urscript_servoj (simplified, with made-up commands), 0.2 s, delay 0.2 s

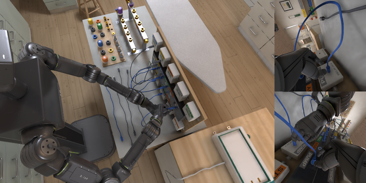R joints 34 39 -43 93 62 -26 -87, 638 -145 178, 90 0 -43, 0 100 0, 7, tips 13 26 105, 16 53 106, 6 37 53, -9 36 47, -18 35 43. L joints 38 2 -59 62 10 -16 -50, 627 -111 78, 90 -3 -43, 3 100 0, 7, tips 13 -26 104, 13 -54 105, 6 -38 53, -9 -36 47, -18 -35 43. Torso joints 845. Base. Camera 381 -347 1046, 13 38 -92, 95 -31 0
right: servoj([0.5930, 0.6759, -0.7444, 1.6253, 1.0735, -0.4499, -1.5106])
right: rq_move(234)
right: set_thumb([0.013, 0.026, 0.105])
right: set_index([0.016, 0.053, 0.106])
right: set_middle([0.006, 0.037, 0.053])
right: set_ring([-0.009, 0.036, 0.047])
right: set_little([-0.018, 0.035, 0.043])
left: servoj([0.6620, 0.0309, -1.0219, 1.0869, 0.1689, -0.2723, -0.8655])
left: rq_move(233)
left: set_thumb([0.013, -0.026, 0.104])
left: set_index([0.013, -0.054, 0.105])
left: set_middle([0.006, -0.038, 0.053])
left: set_ring([-0.009, -0.036, 0.047])
left: set_little([-0.018, -0.035, 0.043])
set_torso([0.845])
set_base([0.000, 0.000, 0.0000])

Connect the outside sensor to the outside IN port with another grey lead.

right: servoj([0.5695, 0.7998, -0.6766, 1.8532, 1.0578, -0.6938, -1.2567])
right: rq_move(215)
right: set_thumb([0.013, 0.021, 0.105])
right: set_index([0.013, 0.057, 0.105])
right: set_middle([0.006, 0.036, 0.061])
right: set_ring([-0.009, 0.034, 0.053])
right: set_little([-0.018, 0.033, 0.048])
left: servoj([0.5077, 0.2047, -1.0155, 1.6447, 0.1949, -0.6991, -0.7734])
left: rq_move(220)
left: set_thumb([0.013, -0.023, 0.104])
left: set_index([0.013, -0.056, 0.105])
left: set_middle([0.006, -0.036, 0.060])
left: set_ring([-0.009, -0.034, 0.052])
left: set_little([-0.017, -0.033, 0.049])
set_base([0.000, 0.000, 0.0002])
